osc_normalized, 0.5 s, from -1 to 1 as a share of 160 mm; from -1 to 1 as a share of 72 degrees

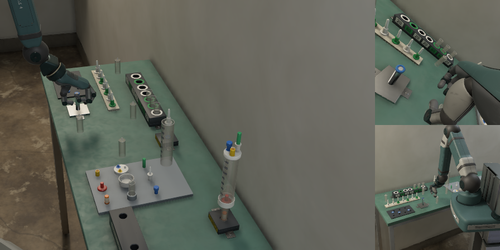R 202 -429 76, 0 0 -100, 28 -96 0, 17, tips 17 24 106, 17 70 108, 6 43 74. Base. Camera -1209 -820 980, 83 2 -56, 6 -100 6

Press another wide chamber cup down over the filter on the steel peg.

[-0.173, -0.048, -0.025, 0.001, -0.006, -0.052, 0.64, 0.000, 0.000, 0.000, 0.000, 0.000, 0.000, 0.000, 0.000, 0.000, 0.000, 0.000, 0.000]
